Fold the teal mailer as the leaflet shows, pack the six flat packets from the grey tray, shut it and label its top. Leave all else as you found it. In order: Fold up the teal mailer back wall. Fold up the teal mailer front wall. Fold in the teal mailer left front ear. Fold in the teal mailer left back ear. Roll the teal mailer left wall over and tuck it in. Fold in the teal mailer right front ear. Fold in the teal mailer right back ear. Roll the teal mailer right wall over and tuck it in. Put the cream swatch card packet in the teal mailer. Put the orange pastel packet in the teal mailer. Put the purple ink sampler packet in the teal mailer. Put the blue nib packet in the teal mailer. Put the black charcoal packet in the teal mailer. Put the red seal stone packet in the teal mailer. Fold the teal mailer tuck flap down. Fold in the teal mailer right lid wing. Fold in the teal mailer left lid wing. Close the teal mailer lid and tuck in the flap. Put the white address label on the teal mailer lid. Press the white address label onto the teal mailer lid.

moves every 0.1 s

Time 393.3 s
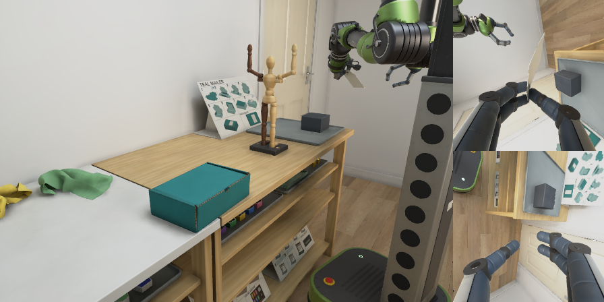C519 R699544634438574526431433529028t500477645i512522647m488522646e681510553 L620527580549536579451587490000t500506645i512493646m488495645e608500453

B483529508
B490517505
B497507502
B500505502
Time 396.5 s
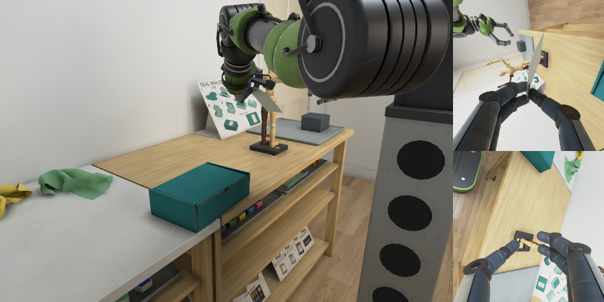C519 R579544527434574510426433511028t500477645i512522647m488522646e581510443 L515527455528537589455587478000t500506645i512493646m488495645e534500328

Lm500514492
hold
hold
hold
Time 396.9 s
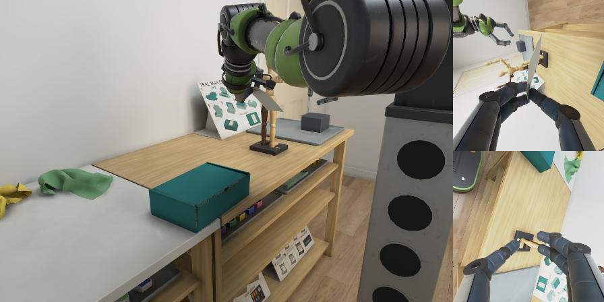C519 R579545528434574510427433511028t500477645i512522647m488522646e581510443 L516527456528537589455586478000t500506645i512493646m488495645e535500328

hold
R480508501497497494500 L496505499498507499500
R462517503495494488500 L493510501496514498500
R447524503495491483500 L490514503496520497500
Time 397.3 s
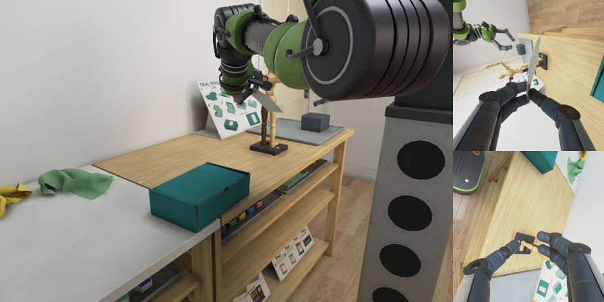C519 R574547528438578506423438511028t500477645i512522647m488522646e584510443 L515528455534538586454587480000t500506645i512493646m488495645e537501332

R443527499497491481500 L488514503497522497500
R442527492500491481500 L485515502499523496500
R443528484503492482500 L482515500500523496500
R447529475506492485500 L478517498501523496500
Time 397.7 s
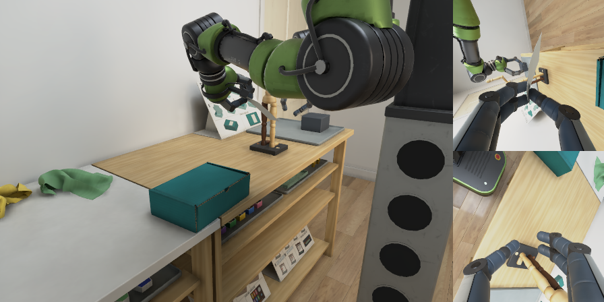C519 R555557526457590499410457503028t500477645i512522647m488522646e591511446 L511534456557538573454588489000t500506645i512493646m488495645e538507348

R454531468508493488500 L475518498501522496500
R465534460509494492500 L471522498501522495500
R476536454507496496500 L468524499501522495500
R490537449504499501500 L464527500501523495500
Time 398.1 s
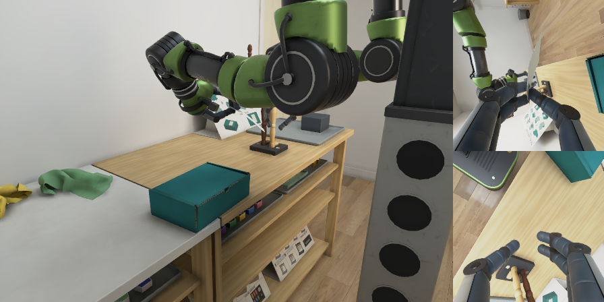C519 R541568514469595505405469493028t500477645i512522647m488522646e600510446 L502541455576533556458591502000t500506645i512493646m488495645e529511364

R501536446501502506500 L462529501500523495500
R510533444498507510500 L460531502500522495500
R514527444495510513500 L460531503500522496500
R514519446492513514500 L461530503500522497500
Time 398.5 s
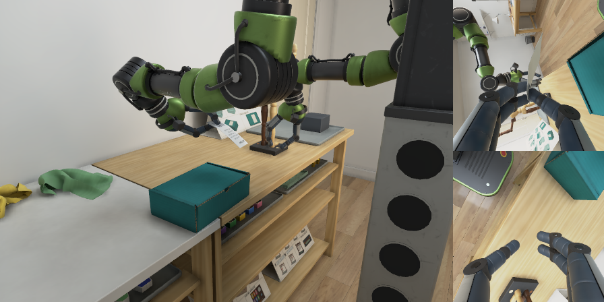C519 R542578499463593507407463496028t500477645i512522647m488522646e614505439 L491550455589528537466593512000t500506645i512493646m488495645e511511380

R509511450491515515500 L464527503500521498500
R498502452490515515500 L475518502500515499500
R486496453491512514500
R473490455493506511500
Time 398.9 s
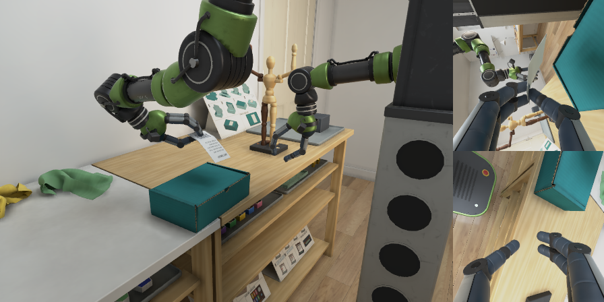C519 R543582482449586506415449515028t500477645i512522647m488522646e626499436 L479558456596524517473594520000t500506645i512493646m488495645e496507392

R463487457497499507500
R457485457500492504500 L502500499
R454485455503488502500
R456485452505486502500
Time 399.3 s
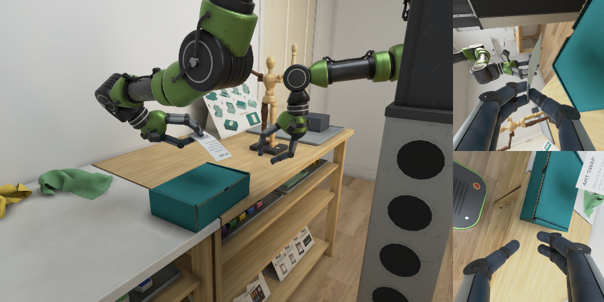C519 R531578467443582503419443516028t500477645i512522647m488522646e629501455 L479558456595525516472594520000t500506645i512493646m488495645e496507392

R461485452507486501500
R474489464505490501500
R487493479
hold
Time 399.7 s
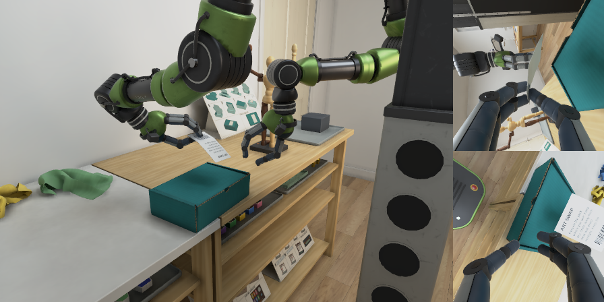C519 R518574453442581501419442500028t500477645i512522647m488522646e621505467 L479559456595525516472594520000t500506645i512493646m488495645e496507391

hold
hold
hold
hold
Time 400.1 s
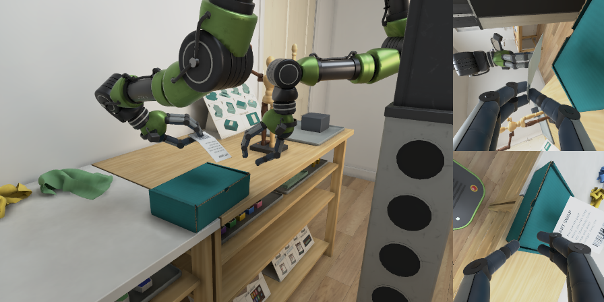C519 R518573452442581500419442500028t500477645i512522647m488522646e620505467 L479559456595525516472594520000t500506645i512493646m488495645e496507391

L499509500
L500518499
L500525499
L500527499
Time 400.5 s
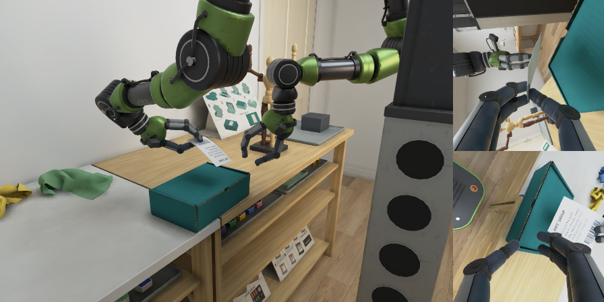C519 R518573452442581500419442500028t500477645i512522647m488522646e620505467 L479563456596525516472594520000t500506645i512493646m488495645e495506393

L500524499500500501500
L500520500501500502500
L500515500
R499500500 L500513500501500503500
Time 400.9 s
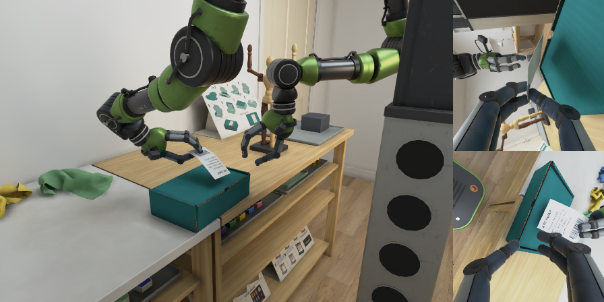C519 R518573452442581500419442500028t500477645i512522647m488522646e620505467 L479571456595526516471594520000t500506645i512493646m488495645e492505395

R489502500 L499511500502500503500
R477505500500499500500 L499511501502500504500
R468507500 L497509502503500505500
R464508500 L496509502504500506500
